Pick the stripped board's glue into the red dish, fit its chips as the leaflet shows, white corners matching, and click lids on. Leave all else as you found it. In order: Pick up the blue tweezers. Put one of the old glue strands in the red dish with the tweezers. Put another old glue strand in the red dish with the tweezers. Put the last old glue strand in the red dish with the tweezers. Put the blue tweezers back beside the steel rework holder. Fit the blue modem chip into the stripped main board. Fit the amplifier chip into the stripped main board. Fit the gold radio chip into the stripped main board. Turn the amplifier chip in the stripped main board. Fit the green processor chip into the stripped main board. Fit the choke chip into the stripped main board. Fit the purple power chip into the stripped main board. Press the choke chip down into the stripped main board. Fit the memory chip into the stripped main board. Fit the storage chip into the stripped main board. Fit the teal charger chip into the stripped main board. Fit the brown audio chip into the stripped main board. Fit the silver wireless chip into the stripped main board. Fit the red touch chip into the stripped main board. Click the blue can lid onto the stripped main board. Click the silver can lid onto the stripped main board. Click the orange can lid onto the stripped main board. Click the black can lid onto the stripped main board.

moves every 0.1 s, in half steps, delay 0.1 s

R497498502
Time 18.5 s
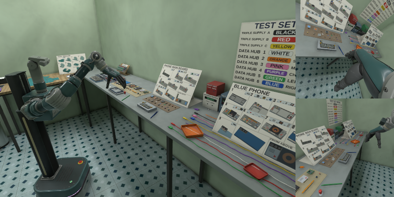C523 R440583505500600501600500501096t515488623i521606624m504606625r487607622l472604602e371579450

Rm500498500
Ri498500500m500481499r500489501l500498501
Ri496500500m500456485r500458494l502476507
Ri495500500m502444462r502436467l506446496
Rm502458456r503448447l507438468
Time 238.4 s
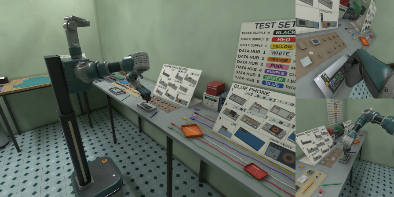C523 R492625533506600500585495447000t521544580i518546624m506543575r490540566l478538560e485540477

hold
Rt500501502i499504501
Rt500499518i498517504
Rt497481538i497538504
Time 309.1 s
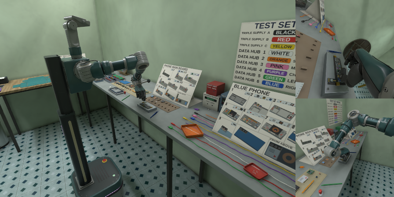C523 R485626536512591460523458412003t531540609i517571615m506543584r490540570l479539561e483544515

Rt523552470i507557484m499600516r491592534l482564537
Rt499546469i508530485m501583483r491591504l478582511
Rt490528480i507512491r499556482l486562487
Rt492510493i503500500m500511489r502517488l496525485
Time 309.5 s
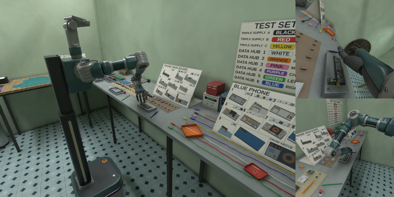C523 R485626536512591460523458412029t564598577i524638603m504646609r480630611l459608598e483544515

Rt497493506i495478516m499483512r503496502l501504496
Rt495478513i491447527m499428519r503457516l502483510
Rt484464513i492422520m501399487r505414497l511441512
Rt472456503i498431507m503417457r506414461l518423482
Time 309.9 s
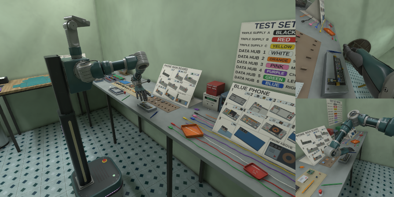C523 R485626536512591460523458412001t555590584i518606624m503605625r484612618l460610596e483544515

Rt471462497i500459498m502462454r505447451l516440463
Rt481476494i501488497l511477461
Rt491490496i500496499m500499492r501498490l503497482
Rt494498495r501500494l500500493
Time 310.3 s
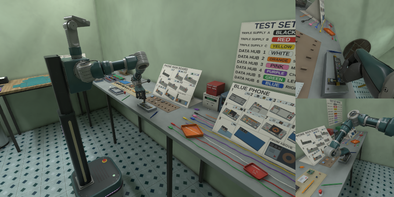C523 R485626536512591460523458412000t528548585i517550625m506544577r490540573l477539566e483544515

R497502502t496499497r500501495l500500498
R495508503
R495512503t499499499
R495510503
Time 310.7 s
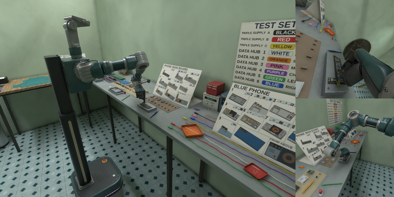C523 R484628536512591460523458412000t521545581i517548625m506544574r490540566l478539560e483545516

R497508502
R497506499
R497506499
R497504499
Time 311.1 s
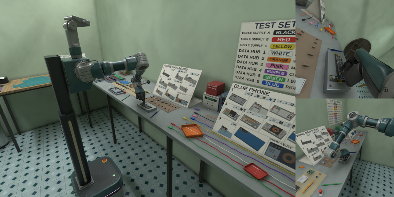C523 R484629536512591460523458412000t521544580i517548625m506544574r490540566l478539560e483546516

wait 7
R498500501
hold
hold
R497498499
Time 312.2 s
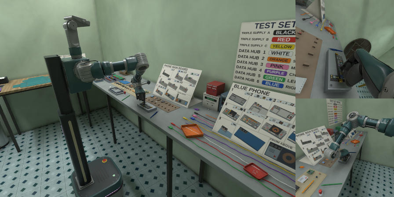C523 R484630536512591460523458412000t521544580i517548625m506544574r490540566l478539560e483547516

hold
R498496501
R498494501
R499492498
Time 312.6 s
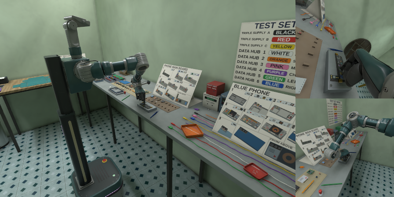C523 R484630536512591460523458412000t521544580i517548625m506544574r490540566l478539560e483547516

R503490493
R511492484
R520494476
R524496474
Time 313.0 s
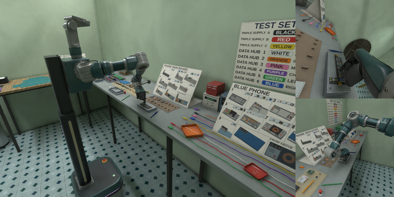C523 R486628534512591460523458412000t521544580i517548625m506544574r490540566l478539560e484545513

R518496477
R512498485
R503498493
hold
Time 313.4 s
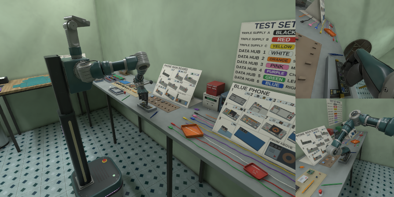C523 R490628530512591460523458412000t521544580i517548625m506544574r490540566l478539560e484544510

hold
R500502500
R503504501
R503506501
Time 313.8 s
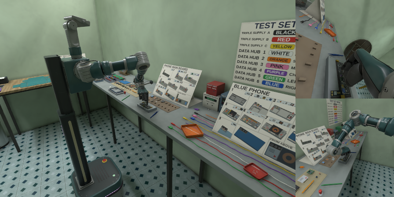C523 R491628530512591460523458412000t521544580i517548625m506544574r490540566l478539560e484544510

R501506502
R498506501
R498506501
R498504501
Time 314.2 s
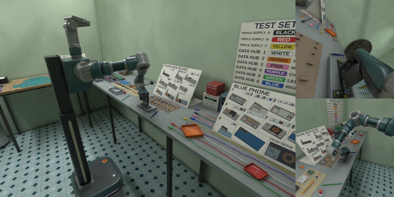C523 R491630530512591460523458412000t521544580i517548625m506544574r490540566l478539560e484545510

R497502499
hold
R494500499
R494500499
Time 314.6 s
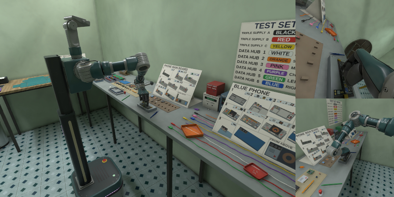C523 R491630530512591460523458412000t521544580i517548625m506544574r490540566l478539560e484546510

R494500499
R494498499
R494498499
R494498499
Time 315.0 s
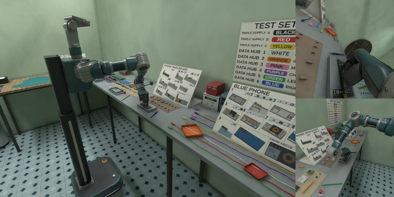C523 R490630529512591460523458412000t521544580i517548625m506544574r490540566l478539560e485546510

hold
R496498500
hold
R498498501
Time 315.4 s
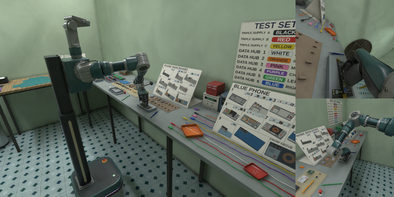C523 R490630529512591460523458412000t521544580i517548625m506544574r490540566l478539560e485546510

hold
R499496503
R498492501
R493490500
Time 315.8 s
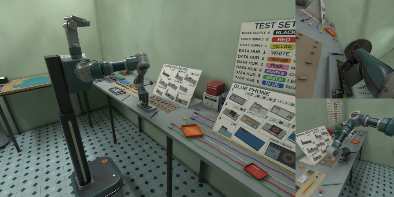C523 R490629530512591460523458412000t521544580i517548625m506544574r490540566l478539560e484545510

R487490499
R482492497
R480494498
R486496500
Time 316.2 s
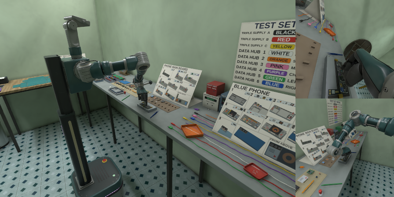C523 R488628529512591460523458412000t521544580i517548625m506544574r490540566l478539560e485544509

hold
R497498499
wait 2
R493500511
R488500522
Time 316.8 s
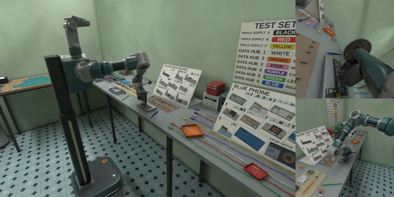C523 R487628529512591460523458412000t521544580i517548625m506544574r490540566l478539560e485544509

R485502528
R485502528
R488502522
R491504515
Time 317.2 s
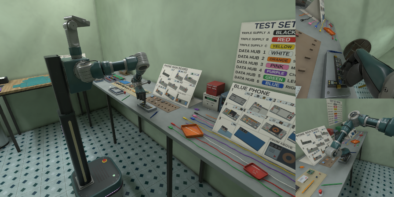C523 R485628535512591460523458412000t521544580i517548625m506544574r490540566l478539560e483546515

R494506506
R497506502
R498504501
R498504501
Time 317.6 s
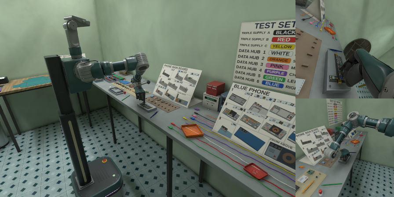C523 R484629536512591460523458412000t521544580i517548625m506544574r490540566l478539560e483547516

hold
hold
hold
R500498500
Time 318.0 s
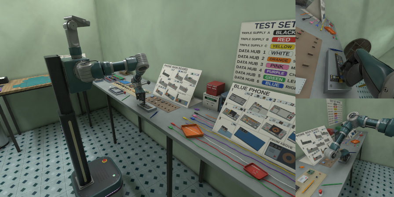C523 R484630536512591460523458412000t521544580i517548625m506544574r490540566l478539560e483547516

hold
hold
hold
hold
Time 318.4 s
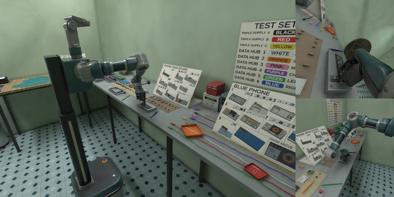C523 R485630536512591460523458412000t521544580i517548625m506544574r490540566l478539560e483547516

hold
R497500499500506500500
R498500501500512500500
R498498501500514500500
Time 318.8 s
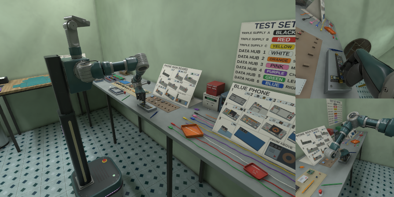C523 R485630536511591459521458412000t521544580i517548625m506544574r490540566l478539560e483548516

R498498501500514500500
hold
hold
hold
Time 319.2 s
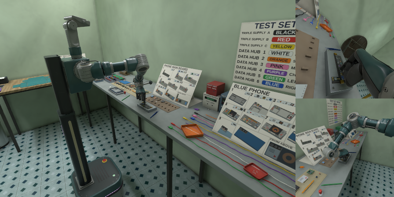C523 R485630536507591459514458410000t521544580i517548625m506544574r490540566l478539560e483548515

R497496499
R497494499e498490504
R498492501502500499500e498486501
R498486501507496500500e503486489
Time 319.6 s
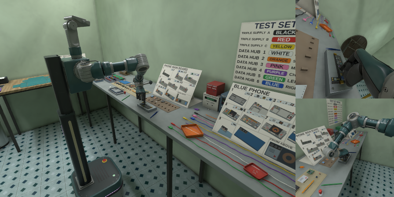C523 R485629536508591459515458410000t521544580i517548625m506544574r490540566l478539560e483547516

R501482502515492502500e506482472
R507482503524488504500e508476457
R514488508529486505500e507472451
R518492510532484506500
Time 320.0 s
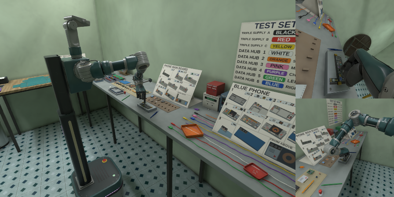C523 R486627536508594468520467408000t521544580i517548625m506544574r490540566l478539560e484543510

R519494512532484506500
R519494512529484505500
R519494512525486506500
R513496509
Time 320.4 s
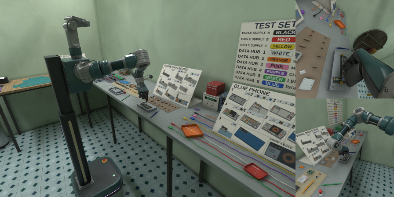C523 R491626540506600492532491406000t521544580i517548625m506544574r490540566l478539560e485539497

R503498505506498501500
hold
hold
hold
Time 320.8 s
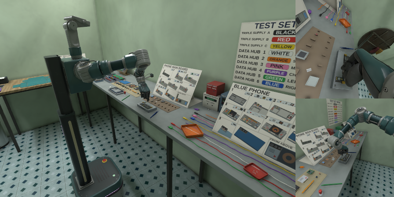C523 R492625541505600497534495406000t521544580i517548625m506544574r490540566l478539560e485538496

hold
hold
R497500499
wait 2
Rt500500502i500503501
Rt499498518i498517504
Rt496481538i497538504
Rt495458541i498547500l501500500
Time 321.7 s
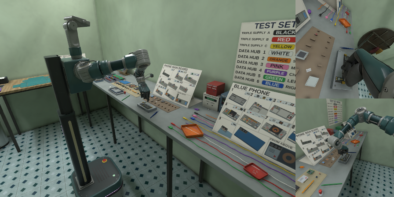C523 R492626541505600497534495406000t521544591i516557627m506544574r490540566l478539560e485539496

Rt495448525i500541496
Rt498462507
Rt499481498
Rt500492498
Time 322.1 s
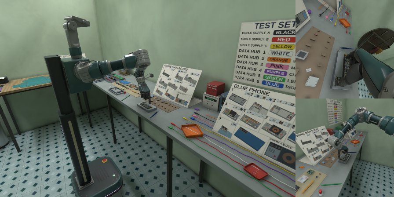C523 R492626541505600497534495406063t515495625i515602625m506544574r490540566l478539560e485539496

hold
hold
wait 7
R504500507t500501500i500496501
R515502517t500506502i500488502
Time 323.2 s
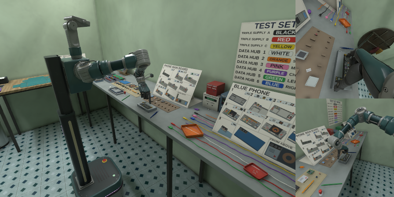C523 R492626541505600497534495406071t515488623i516604624m506544574r490540566l478539560e486539496

R532506532497500499500t499512501i499483497
R546508547496500498500t500514501i500486495
R557508557496500498500t500511498i500489488
R558508558496500498500t500509493i501489485
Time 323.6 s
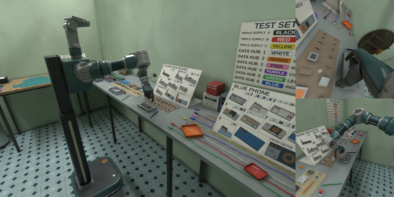C523 R501627549505600494534493406047t515502624i515585619m506544574r490540566l478539560e485541505

R547506549t500511486i501489488
R533506534t500511484i501490494
R515502517t501510488i501491499
R503500505t501511494i500495500
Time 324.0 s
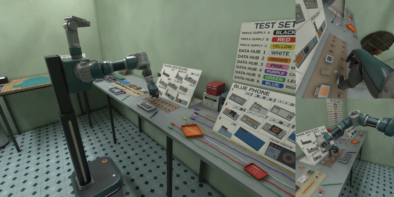C523 R509629556506600493534492406027t516516608i517571608m506544574r490540566l478539560e484544512

Rt501510498i500495500
Rt501508500i500499500
Rt500502499i501494498m500500499r500500499l500500499
Rt499496500i500498500m501500500r501500500
